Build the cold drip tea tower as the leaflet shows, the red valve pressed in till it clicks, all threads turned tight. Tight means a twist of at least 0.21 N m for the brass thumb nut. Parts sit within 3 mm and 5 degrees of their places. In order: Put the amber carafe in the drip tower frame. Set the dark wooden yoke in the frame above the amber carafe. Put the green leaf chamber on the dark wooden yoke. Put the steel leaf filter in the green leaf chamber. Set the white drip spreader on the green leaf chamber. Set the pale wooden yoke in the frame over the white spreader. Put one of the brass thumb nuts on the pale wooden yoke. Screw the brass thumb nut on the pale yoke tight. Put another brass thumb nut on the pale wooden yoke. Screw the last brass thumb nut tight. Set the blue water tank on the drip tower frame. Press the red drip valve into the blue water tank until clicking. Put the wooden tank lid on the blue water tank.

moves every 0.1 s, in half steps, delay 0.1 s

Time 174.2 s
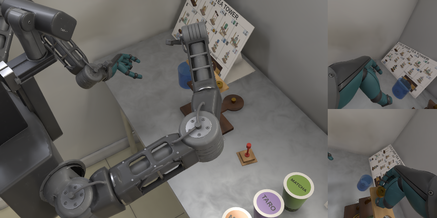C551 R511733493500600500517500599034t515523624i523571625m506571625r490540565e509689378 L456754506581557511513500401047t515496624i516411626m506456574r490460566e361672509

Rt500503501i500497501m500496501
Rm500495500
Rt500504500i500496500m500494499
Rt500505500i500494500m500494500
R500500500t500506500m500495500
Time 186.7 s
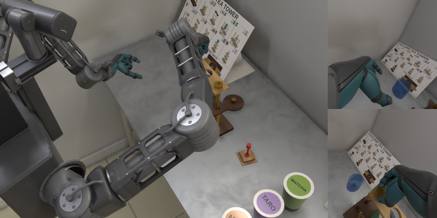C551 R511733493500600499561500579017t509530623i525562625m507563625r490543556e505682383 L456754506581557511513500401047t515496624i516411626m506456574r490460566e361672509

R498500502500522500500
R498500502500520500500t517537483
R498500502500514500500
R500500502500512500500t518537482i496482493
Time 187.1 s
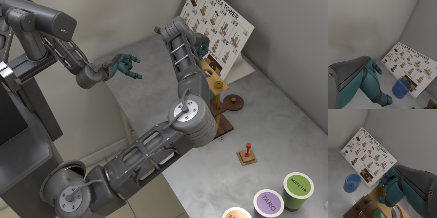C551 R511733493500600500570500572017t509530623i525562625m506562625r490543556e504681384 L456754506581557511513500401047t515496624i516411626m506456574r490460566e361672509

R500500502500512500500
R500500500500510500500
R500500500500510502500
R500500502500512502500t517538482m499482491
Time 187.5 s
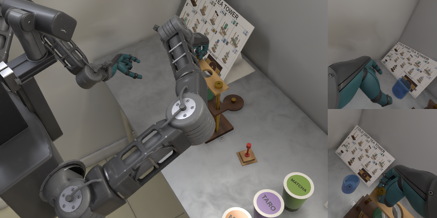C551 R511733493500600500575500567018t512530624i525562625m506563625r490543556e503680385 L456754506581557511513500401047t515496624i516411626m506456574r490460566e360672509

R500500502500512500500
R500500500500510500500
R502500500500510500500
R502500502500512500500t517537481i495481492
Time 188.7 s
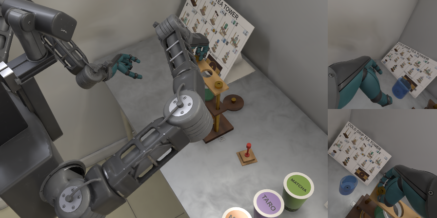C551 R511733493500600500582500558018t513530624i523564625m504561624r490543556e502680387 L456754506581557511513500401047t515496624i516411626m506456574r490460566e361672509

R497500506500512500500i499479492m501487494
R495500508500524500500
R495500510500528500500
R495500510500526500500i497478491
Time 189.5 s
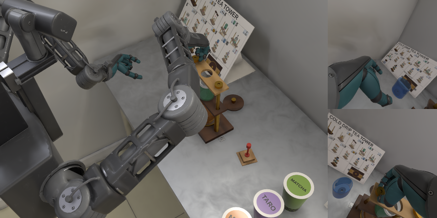C551 R511733492500600499591500541017t512529624i523563625m506560624r490543556e498679391 L456754505581557511513500401047t515496624i516411626m506456574r490460566e361672509

hold
hold
hold
R500500502500500500500
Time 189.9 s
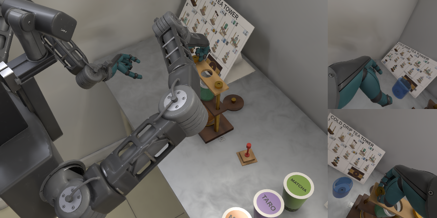C551 R511733492500600499591500542017t513529624i523563625m506560624r490543556e499679391 L456754506581557511513500401047t515496624i516411626m506456574r490460566e360672509

hold
hold
hold
R500500500500500500500
hold
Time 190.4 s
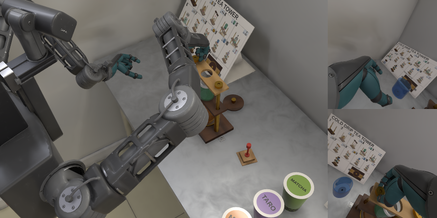C551 R511733492500600499590500544017t513530624i523564625m506559624r490543556e499679390 L456754506581557511513500401047t515496624i516411626m506456574r490460566e360672509

hold
R500500502
Ri497477491m500493497
Rt513538481m500499500
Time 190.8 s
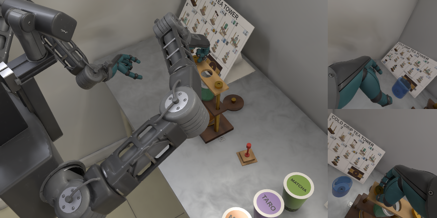C551 R512733491500600499590500544013t517530624i523564625m505552621r490543556e499679390 L456754505581557511513500401047t515496624i516411626m506456574r490460566e361672509

hold
Rt510529489i498482494m500499500
Rt504510497i499494498m500499499
Rt500499500i500501500m500500499
Rt500497500i500503500m500503500
Rt501496499i500505500m500505500
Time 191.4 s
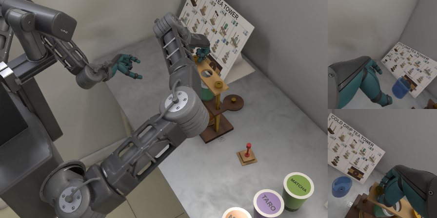C551 R512733491500600499590500543017t516527624i522565625m505553621r490543556e499679390 L456754506581557511513500401047t515496624i516411626m506456574r490460566e361672509

Rt501490500i500513500m501519503r500498504
Rt501490500i501515500m501523503r500499505
Rt499494501i501514500m501521503r500499505
Rt499499500i501504500m500506501r500499505
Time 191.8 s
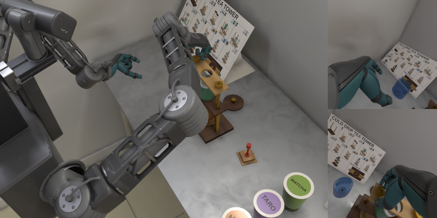C551 R511733492500600499590500543044t516518624i523579625m506574624r490542560e499679390 L456754506581557511513500401047t515496624i516411626m506456574r490460566e360672509

Rt499502500i501495500m500498500r500499505
Ri500492500m500495500r500499504
hold
hold
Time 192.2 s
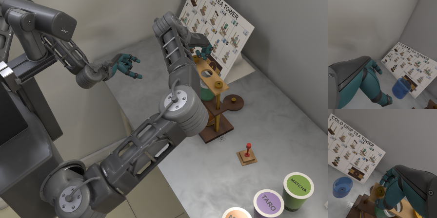C551 R512733492500600499590500543043t515519624i524576625m506577625r490541566e499679390 L456754506581557511513500401047t515496624i516411626m506456574r490460566e360672509

Rm500497500
Rm500496500
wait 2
Rm500496499
Rm500495499
R498500500
R496488504500506502500
R493474507
R495464508m500501499
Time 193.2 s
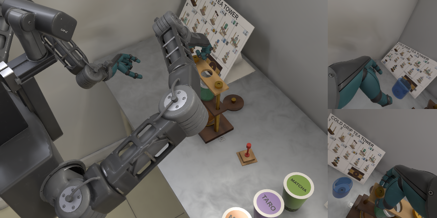C551 R511732492500600499591501542039t515519624i523574625m507572625r490540566e498679391 L456754506581557511513500401047t515496624i516411626m506456574r490460566e361672509

R500466504m500503500
R500478500
hold
hold
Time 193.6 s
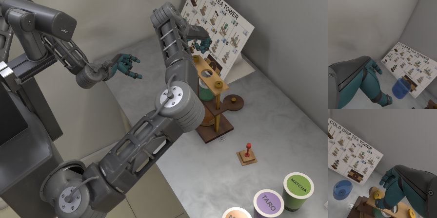C551 R511726493500600499591501541040t515519624i523574625m507574625r490540566e497676392 L456754506581557511513500401047t515496624i516411626m506456574r490460566e361672509

hold
Li500499500m500500501
Lt500504500i501495500m499499511r500501505
Lt500510500i503489500m498491532r499500524
Lt500514499i505486499m498462546r498474550
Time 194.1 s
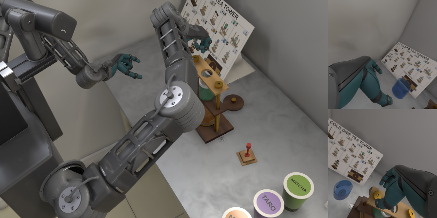C551 R511725493500600499591501541040t515519624i523574625m507574625r490540566e497676392 L456754506581557511513500401054t515500625i517405626m506456588r490462574e360672509

Lt500512498i504489498m498441537r498446550
Lt500507499m500448518r498436528
Lm500475502r500464507
Li501497499m500491499r500482498
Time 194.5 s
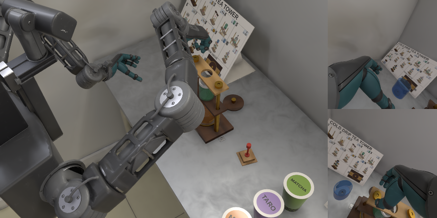C551 R511725493500600499591501541040t515519624i523574625m507574625r490540566e497676392 L456754506581557511513500401096t515512623i520398625m504399626r488404624e361672509

Lr500493498
R503492494502500500500 L510502499500498498500m500497500
R507476485506498503500 L529506493503492492500
R515468467511494507500 L553512487507486487500r500499500
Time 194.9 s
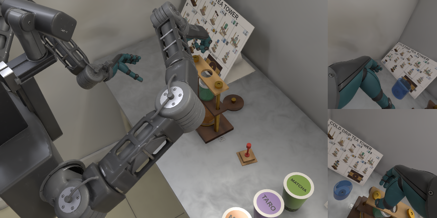C551 R511723492499600501591501542040t515519624i523574625m507574625r490540566e498675390 L458754506582555513515501401096t515512623i521396625m504394625r488394621e365673509

R521478448517490514500 L576516483510480481500
R528492432523488516500 L586518486507480485500
R531500422524488518500 L583518497502484496500
R531504418526488520500 L566514522499494506500
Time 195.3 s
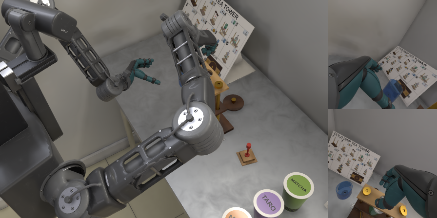C551 R516720479488598516587503549040t515519624i523574625m507574625r490540566e510677368 L475758503584547527528503404096t515512623i521396625m504394625r488393621e386682505

R534504417526486520500 L544510546495508512500
R536504415528488521500 L524508566495522510500
R538502411528490521500 L509506577495530506500
R540504409528490521500 L503510575496532502500
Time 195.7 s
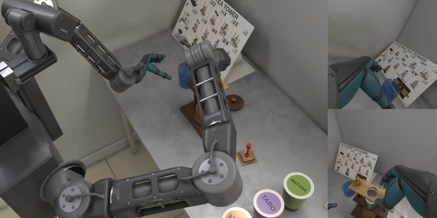C551 R523721461473590534582503557040t515519624i523574625m506574625r490540566e516687340 L482760515584553515516502401096t515512623i521396625m504394625r488393622e382681507

R540508407528492521500 L508518569496530500500
R536518409528494519500e479544378 L517528554498526500500
R528530412528496519500 L525534532500516500500
R519544417528498521500 L523528516500508498500
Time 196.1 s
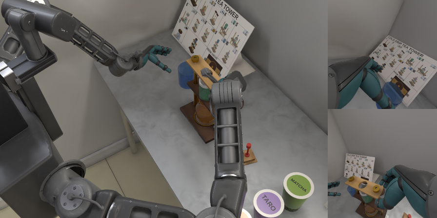C551 R528723445461578549579501561040t515519624i523574625m506574625r490540566e514695320 L485764526585553500499501400096t515512623i521396625m504394625r488393622e376684510

R511556423528500521500 L514514505
R506558434524500518500
R503552448521500514500
R503534466513500509500
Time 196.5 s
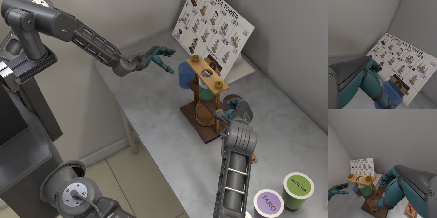C551 R530735429451560563579499562040t515519624i523574625m506574625r490540566e504704298 L488767527585552498497501400096t515512623i521396625m504394625r488393622e378687510

R501516484506500505500
hold
hold
hold
L512510499
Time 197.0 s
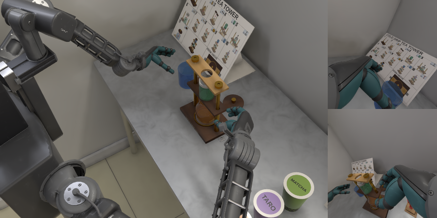C551 R530737427450557565579499562040t515519624i523574625m506574625r490540566e502704296 L488767527585552498497501400096t515512623i521396625m504394625r488393622e378687510

L524522498
L534530499
L536534497
L536534499
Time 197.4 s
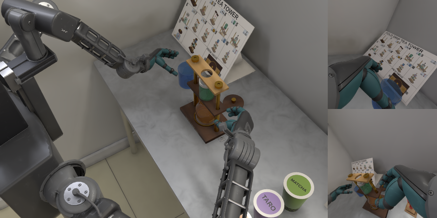C551 R530737427450557565579499562040t515519624i523574625m506574625r490540566e502704296 L492770526585552498497501400096t515512623i521396625m504394625r488393622e383690509

L536534499
L534532499
L532530499500500502500
L526526500
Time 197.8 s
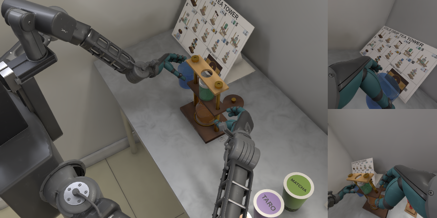C551 R530737427450557565579499562040t515519624i523574625m506574625r490540566e502704296 L500778526585552498497501400096t515512623i521396625m504394625r488393622e390697506

L520518500500500500500
L510510499
hold
hold
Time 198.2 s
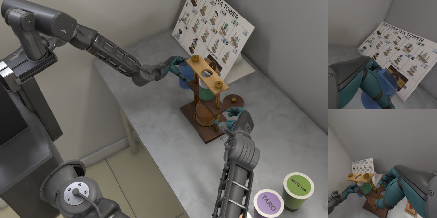C551 R530737427450557565579499562040t515519624i523574625m506574625r490540566e502704296 L505782526585553498497500400096t515512623i521396625m504394625r488393622e395701504

Li500497499
hold
hold
Lt500496501i500502501m500502500r500503500
Lt500490502i500505502m500505500r500505500
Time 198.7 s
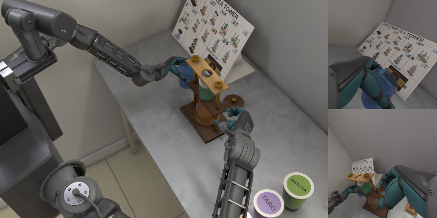C551 R530737427450557565579499562040t515519624i523574625m506574625r490540566e502704296 L505782526585553498497500400096t515511623i521394624m504394625r488394622e395701504

Lt500491501m500505500r500505500
Lt500494501i500505501m500505500r500505500
Lt500498500i500498500m500505500r500505500
Lt500501500m500505500r500505500
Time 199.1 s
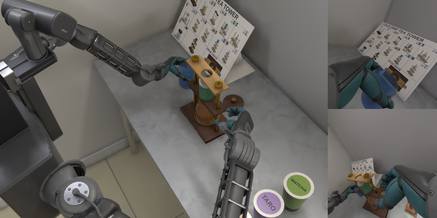C551 R530737427450557565579499562040t515519624i523574625m506574625r490540566e502704296 L505782526585553498497500400089t515504624i521400626m504400625r488400622e395701504

Lm500505500r500505500
Lm500505500r500505500
Lm500505500r500505500
Lm500505500r500505500
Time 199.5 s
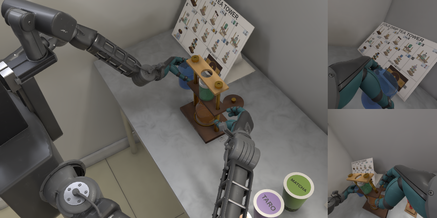C551 R530737427450557565579499562040t515519624i523574625m506574625r490540566e502704296 L505782526585553498497500400088t515505624i521397625m504406625r488407621e395701504

Lt500498500i500499500m500501500r500499500
Lt500490501i500503501m500501500
Lt500483502i499507502m500503500
Lt500482502i499509502m500506500
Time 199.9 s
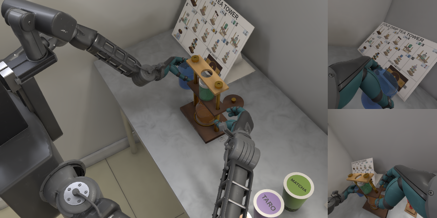C551 R530737427450557565579499562040t515519624i523574625m506574625r490540566e502704296 L505782526585553498497500400083t515501625i521399626m504406625r488407622e395701504

Lm500507500
Li500507502m500509500r500501500
Li500505501
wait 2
L500484500
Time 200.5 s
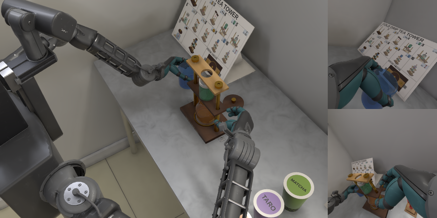C551 R530737427450557565579499562040t515519624i523574625m506574625r490540566e502704296 L505782526585553498497500400081t516500625i521402627m504407625r488407621e395701504

L496464496t499484501
L485444483500496500500
L473438467500494500500
L461438446500492500500r500503500
